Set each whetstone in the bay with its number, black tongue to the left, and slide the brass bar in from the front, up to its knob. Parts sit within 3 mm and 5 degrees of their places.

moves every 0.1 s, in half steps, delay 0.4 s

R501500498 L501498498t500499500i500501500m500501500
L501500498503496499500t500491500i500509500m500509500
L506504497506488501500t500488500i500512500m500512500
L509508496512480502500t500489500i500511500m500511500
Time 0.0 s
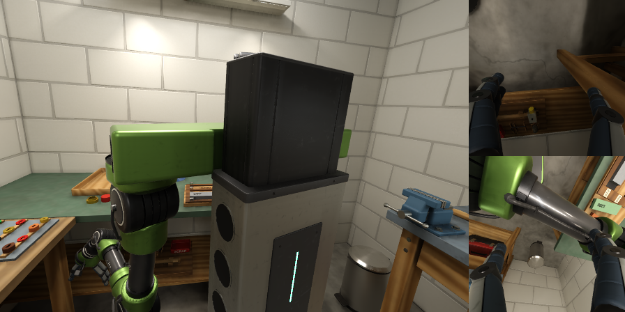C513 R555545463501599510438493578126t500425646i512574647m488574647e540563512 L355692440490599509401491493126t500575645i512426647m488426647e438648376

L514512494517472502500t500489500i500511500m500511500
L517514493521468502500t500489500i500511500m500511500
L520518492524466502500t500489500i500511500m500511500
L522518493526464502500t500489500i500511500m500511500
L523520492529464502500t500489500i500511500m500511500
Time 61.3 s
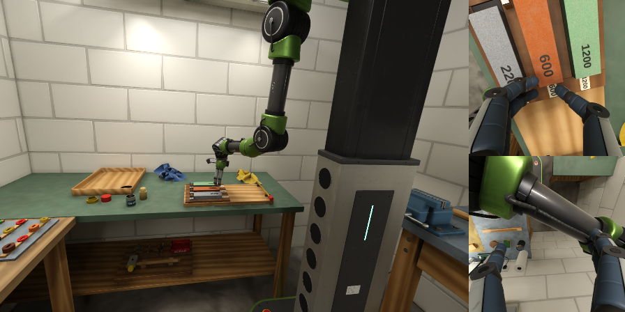C513 R670423501505599509471493596126t500425646i512574647m488574647e675442552 L485607534491600503517498599025t500521645i512479646m488480646e535529448

L584494504508546489500t500491497i500508498m500508498
L583496506509546487500t500499500i500501500m500501500
L584500504508546486500t500496499i500503499m500503499
L584504504508546486500t500507503i500495502m500495502
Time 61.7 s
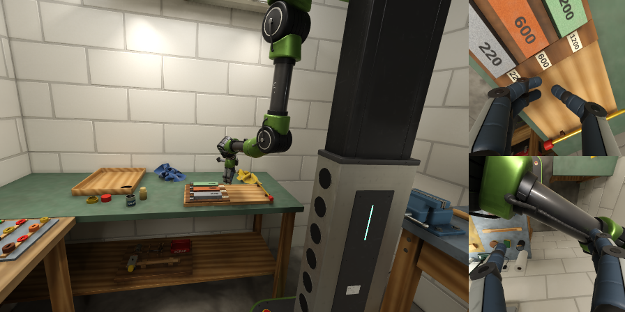C513 R671423501505600509471493596126t500425646i512574647m488574647e675442552 L501605535500600508543492590015t500516644i512484646m488484646e538529444

L584506504507548488500
L584508504507548488500
L586512505507546488500
L586516505508546486500
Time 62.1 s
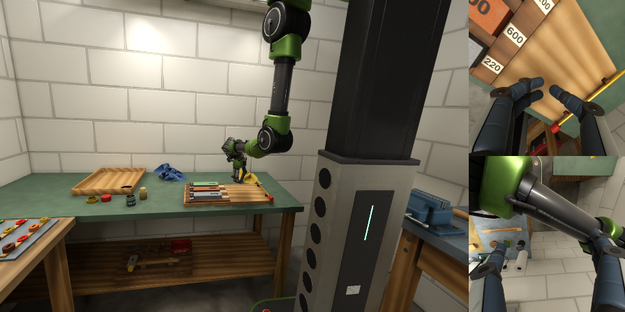C513 R671423501505600509471493596126t500425646i512574647m488574647e675442552 L516605536510599512565485574008t500512643i512487645m488488645e539529443

L583520506508546486500
L580522507508546486500
L572524505507542488500
L563522504506536489500
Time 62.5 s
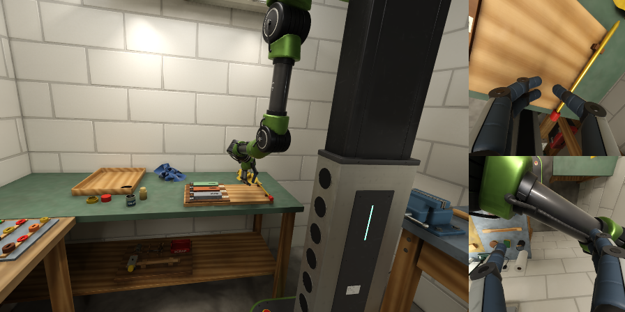C513 R671423501505600509471493596126t500425646i512574647m488574647e675442552 L531606537520597511582477552017t500518645i512484646m488484647e537529446

L546518502504526493500
L527508501503516495500
L510502498
hold
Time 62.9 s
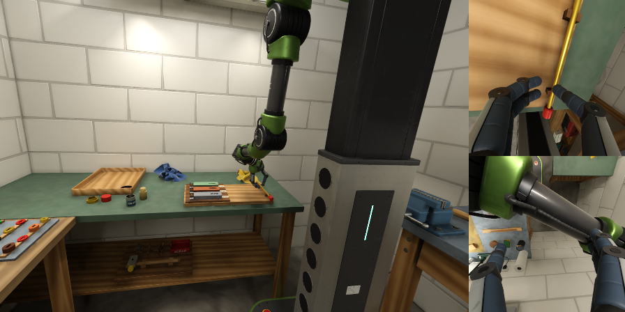C513 R671423501505600509471493596126t500425646i512574647m488574647e675442552 L545611539530595509591469528017t500518645i512483646m488484647e535529452

hold
hold
hold
hold
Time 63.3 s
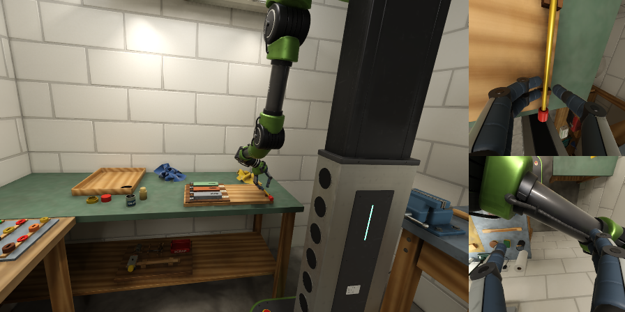C513 R671423501505600509471493596126t500425646i512574647m488574647e675442552 L550612539533594507592466519017t500518645i512483646m488484647e535528456

L498500499
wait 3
L503514499
L509530500
L513538500
L511532501
L506522501
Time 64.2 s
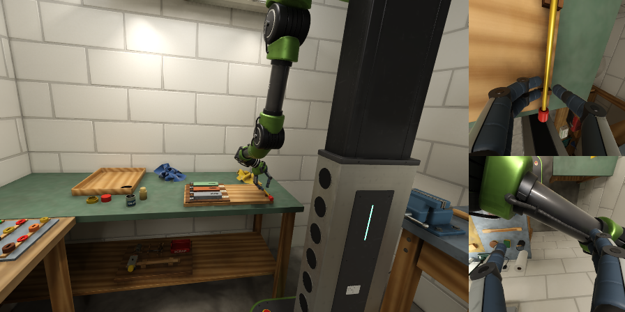C513 R671423501505600509471493596126t500425646i512574647m488574647e675442552 L550612539533594507592466519017t500518645i512483646m488484647e535528457

L505514498
hold
L501502498
hold
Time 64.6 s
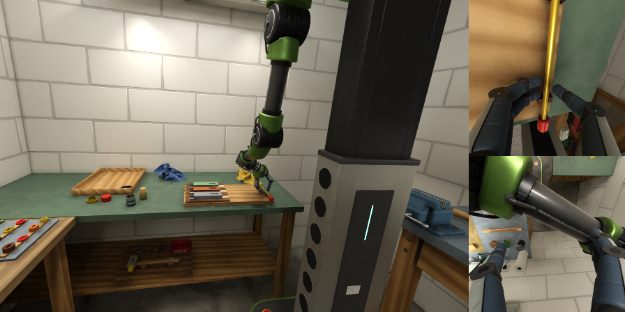C513 R671423501505600509471493596126t500425646i512574647m488574647e675442552 L551618539533594507592466519017t500518645i512483646m488484647e534528460

Lt500495500i500504500m500505500
hold
Li500504500
Lt500495500i500505500m500505500
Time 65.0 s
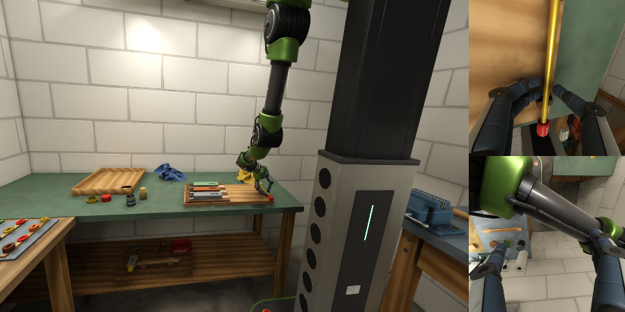C513 R671423501505600509471493596126t500425646i512574647m488574647e675442552 L552620539533594507592466519017t500518645i512484646m488484646e534527461

Lt500498500m500505500
Lt500501500i500505500m500501500
Lt500496498i500502499m500503498
Lt500489495i500506497m500507496
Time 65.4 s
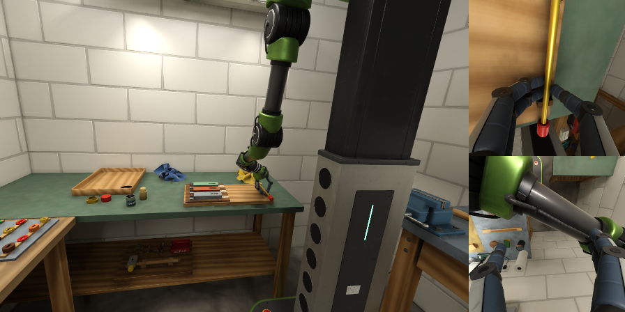C513 R671423501505600509471493596126t500425646i512574647m488574647e675442552 L552620540533594507592466519009t500513645i512487646m488488647e534527461

Lt500483492i500509495m500511495
Lt500484492i500511495m500512495
Lt500485493
hold
